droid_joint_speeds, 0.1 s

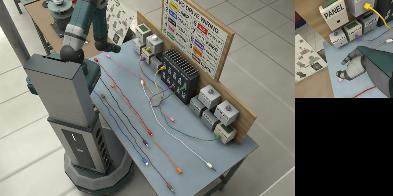R joints 7 45 144 -49 97, 479 -18 944, 64 53 -56, 23 -83 -51, 14, tips 15 26 125, 16 67 126, 6 43 74. Torso joints 766. Base. Camera -733 -624 2158, 57 17 -80, 29 -96 0

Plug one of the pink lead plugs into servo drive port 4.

[0.05, 0.91, -0.23, -1.20, -1.22, 0.86, 0.000, 0.000, 0.000, 0.000, 0.000, 0.000, 0.000, 0.000, 0.000, 0.001, 0.000, 0.000, 0.00]
